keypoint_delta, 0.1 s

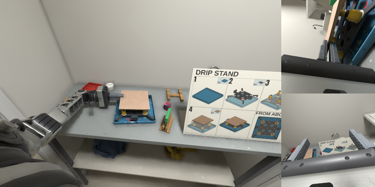R 344 -84 115, 6 19 98, 100 0 -6, 110. L -105 425 517, 100 5 5, -5 100 0, 7. Base. Head 33 38. Camera 501, 0 61 79, 100 0 0

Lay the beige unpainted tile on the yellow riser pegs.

R500500500 L500506498500491500499505500 B500500500 E499499
